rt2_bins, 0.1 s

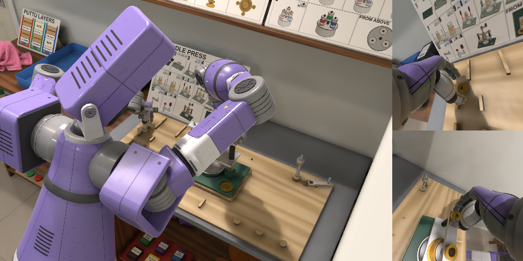R 490 -180 231, 0 0 -100, -23 -97 0, 22, tips 15 28 124, 24 65 125, 6 65 125, -10 43 56. L 560 236 49, 0 0 -100, -91 -41 0, 54, tips 15 -12 125, 23 -81 126, 7 -81 126, -10 -41 66. Base. Camera -414 -585 1100, 65 39 -65, 52 -85 1

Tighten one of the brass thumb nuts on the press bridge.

0 128 128 128 128 128 128 237 126 122 130 129 132 129 128 131 129 128 128 128 128 128 128 128 128 128 112 128 128 128 128 128 128 128 128 128 128 128 128 128 128 128
